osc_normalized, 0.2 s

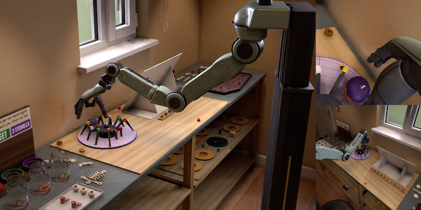R 795 -152 100, -3 2 -100, 100 2 -3, 115, tips 20 -12 148, 30 124 150, 8 125 150, -13 49 79. Base. Camera 281 1857 979, 9 -92 -37, -100 -10 1

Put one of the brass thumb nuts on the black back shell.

[0.009, 0.058, 0.019, 0.000, 0.000, 0.028, -0.73, -0.003, 0.056, 0.004, 0.003, -0.050, 0.001, 0.000, -0.046, 0.000, 0.000, 0.000, 0.000, 0.000, 0.000, 0.000]
